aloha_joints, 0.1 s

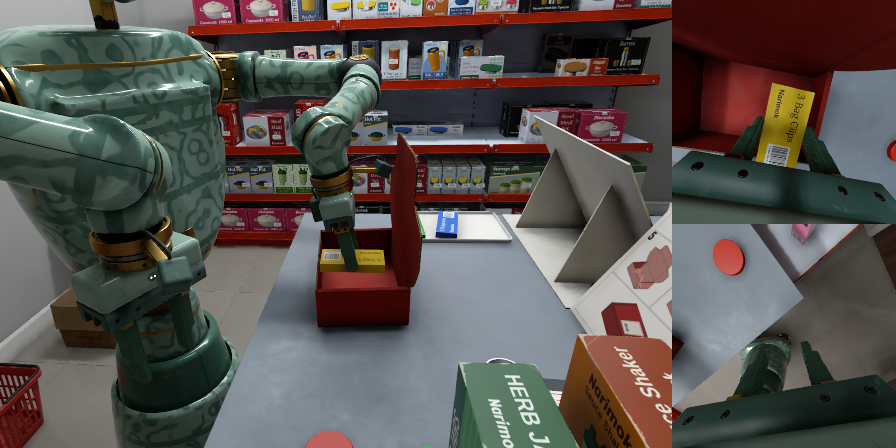R joints 120 45 -127 106 -100 80 -152, 468 -246 996, 0 0 -100, 4 -100 0, 46. L joints 96 25 -102 102 106 -99 140, 485 104 959, 18 10 -98, 52 -85 1, 54. Torso joints 349. Base. Camera 826 -420 1301, -53 74 -41, 82 57 -3
[1.678, 0.444, -1.775, 1.775, 1.851, -1.720, 2.449, 0.49, 2.101, 0.778, -2.214, 1.845, -1.753, 1.389, -2.649, 0.42, 0.349, 0.000, 0.000, 0.000]

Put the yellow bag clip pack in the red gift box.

[1.612, 0.445, -1.785, 1.691, 1.780, -1.673, 2.417, 0.44, 2.102, 0.779, -2.215, 1.847, -1.753, 1.389, -2.649, 0.42, 0.349, 0.000, 0.000, 0.000]
